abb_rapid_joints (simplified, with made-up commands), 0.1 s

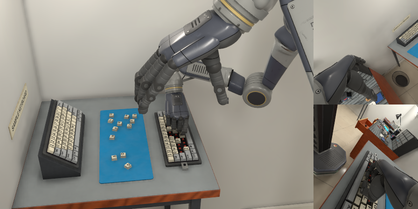R joints 46 26 -28 74 48 -111 -107, 407 -277 17, 0 0 -100, -14 99 0, 5, tips 18 33 107, 18 60 108, 6 45 62, -10 42 56, -22 42 51. L joints 54 94 -36 99 75 -115 35, 454 274 475, 0 0 -100, -100 0 0, 96, tips 15 12 123, 21 -106 124, 4 -106 125, -13 -107 122, -28 -104 102. Torso joints 675. Base. Camera 498 743 750, -1 -85 -52, -100 1 0
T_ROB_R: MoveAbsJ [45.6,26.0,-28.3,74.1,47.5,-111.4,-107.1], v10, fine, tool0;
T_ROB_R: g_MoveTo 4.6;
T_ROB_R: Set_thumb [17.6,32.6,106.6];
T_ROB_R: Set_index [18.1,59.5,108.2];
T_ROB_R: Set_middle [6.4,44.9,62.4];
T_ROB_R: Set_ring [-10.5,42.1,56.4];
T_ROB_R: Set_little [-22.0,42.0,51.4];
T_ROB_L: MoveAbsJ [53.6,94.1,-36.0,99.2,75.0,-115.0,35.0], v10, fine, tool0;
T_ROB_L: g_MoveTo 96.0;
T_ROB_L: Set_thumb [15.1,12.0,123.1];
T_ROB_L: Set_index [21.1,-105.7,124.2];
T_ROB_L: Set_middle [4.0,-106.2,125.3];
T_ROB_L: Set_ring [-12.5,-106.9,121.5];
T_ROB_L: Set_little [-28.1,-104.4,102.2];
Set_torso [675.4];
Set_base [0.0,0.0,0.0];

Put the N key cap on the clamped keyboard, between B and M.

T_ROB_R: g_MoveTo 6.4;
T_ROB_R: Set_thumb [17.6,30.6,106.6];
T_ROB_R: Set_index [18.1,61.5,108.2];
T_ROB_R: Set_middle [6.4,44.4,62.7];
T_ROB_R: Set_ring [-10.2,41.9,56.6];
T_ROB_R: Set_little [-21.4,41.2,51.5];
